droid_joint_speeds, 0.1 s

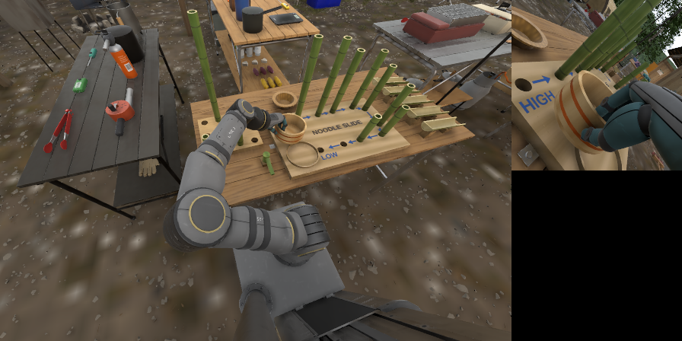R joints -87 54 -97 120 6 48 71, 425 -77 116, 6 -26 -96, 20 -94 27, 0, tips 13 33 104, 18 45 105, 3 46 106. Torso joints 356. Base. Head -17 59. Camera 4 139 593, 50 -15 -85, -29 -96 0

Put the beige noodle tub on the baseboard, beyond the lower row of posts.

[0.12, 0.13, -0.05, 0.13, 0.10, 0.39, 0.28, 1.00, 0.000, 0.000, 0.000, 0.000, 0.000, 0.000, 0.000, 0.000, 0.000, 0.000, 0.000, 0.000, 0.00, 0.00, 0.00]
